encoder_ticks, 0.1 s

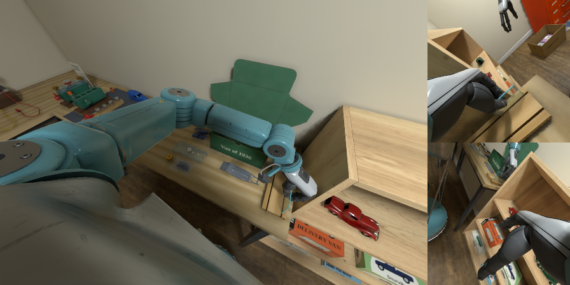R joints -43 27 60 127 89 -83 -59, 200 -440 861, 0 1 -100, 77 64 1, 96, tips 15 -12 123, 21 106 124, 4 106 125. L joints 81 19 -91 100 74 -49 -3, 416 -64 871, 0 0 -100, -11 99 0, 0, tips 15 -40 124, 21 -53 125, 5 -53 125. Torso joints 284. Base. Head 35 50. Camera 140 44 1335, 53 37 -77, 57 -82 0
1557,2355,2728,3491,3061,1105,1379,96,15,-12,123,21,106,124,4,106,125,2967,2267,1010,3187,2893,1492,2016,0,15,-40,124,21,-53,125,5,-53,125,284,0,0,2048,2446,2618

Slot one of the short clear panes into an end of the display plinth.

1557,2355,2729,3492,3062,1105,1379,96,15,-12,123,21,106,124,4,106,125,2978,2268,1008,3192,2899,1491,2021,0,17,-53,118,20,-46,123,5,-51,124,284,0,0,2048,2445,2617
